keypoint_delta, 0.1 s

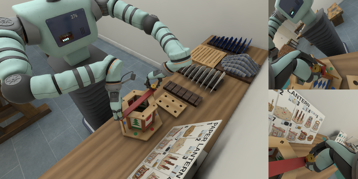R -93 486 306, 2 100 1, -5 1 -100, 23, tips 12 21 105, 20 56 105, 5 55 106. L 63 485 461, 0 100 0, 99 0 -11, 23, tips 14 -20 105, 21 -56 106, 5 -55 105. Base. Camera 689, -5 74 67, 100 7 0

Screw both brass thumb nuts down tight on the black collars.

R501499500499501505499501496t501499500i500502500m500502500 L500500500505499500496500501t500502500i499499500m500497500 B500500500
